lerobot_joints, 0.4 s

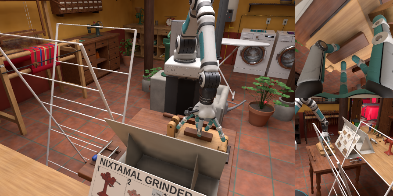R joints -21 36 106 -1 37 -152, 548 182 96, 1 -1 -100, -99 11 -1, 47, tips 0 -32 146, 100 -33 139, 20 25 146, -19 25 146, -102 -33 138. Torso joints 719. Base. Camera 1342 195 649, -84 -30 -45, -33 94 0
{"j1.pos": -20.7, "j2.pos": 36.3, "j3.pos": 106.5, "j4.pos": -1.2, "j5.pos": 36.6, "j6.pos": -151.8, "grip.pos": 30, "thumb_x.pos": 0.0, "thumb_y.pos": -32.1, "thumb_z.pos": 146.3, "index_x.pos": 100.2, "index_y.pos": -32.5, "index_z.pos": 138.8, "middle_x.pos": 19.5, "middle_y.pos": 24.7, "middle_z.pos": 145.8, "ring_x.pos": -19.4, "ring_y.pos": 24.8, "ring_z.pos": 146.2, "little_x.pos": -101.6, "little_y.pos": -33.1, "little_z.pos": 138.1, "t1.pos": 719.0, "forward.pos": 0.0, "left.pos": 0.0, "turn_left.pos": 0.0}

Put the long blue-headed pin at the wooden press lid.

{"j1.pos": -13.7, "j2.pos": 29.6, "j3.pos": 106.0, "j4.pos": 1.9, "j5.pos": 39.6, "j6.pos": -149.0, "grip.pos": 31, "thumb_x.pos": 0.0, "thumb_y.pos": -33.1, "thumb_z.pos": 146.3, "index_x.pos": 110.8, "index_y.pos": -35.9, "index_z.pos": 130.5, "middle_x.pos": 19.5, "middle_y.pos": 25.8, "middle_z.pos": 145.8, "ring_x.pos": -19.4, "ring_y.pos": 25.7, "ring_z.pos": 146.2, "little_x.pos": -111.2, "little_y.pos": -36.1, "little_z.pos": 130.5, "t1.pos": 719.0, "forward.pos": -0.2, "left.pos": -0.1, "turn_left.pos": 0.0}
